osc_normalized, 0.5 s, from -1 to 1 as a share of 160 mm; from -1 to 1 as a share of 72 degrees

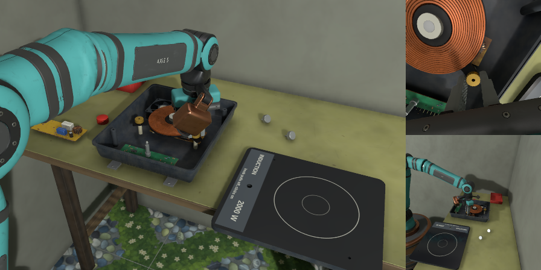R 736 213 55, 0 0 -100, 87 -49 0, 23. Base. Camera 175 -365 639, 57 56 -59, 71 -70 1

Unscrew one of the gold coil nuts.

[0.000, 0.000, 0.000, 0.000, 0.001, 0.776, 1.00, 0.000, 0.000, 0.000]
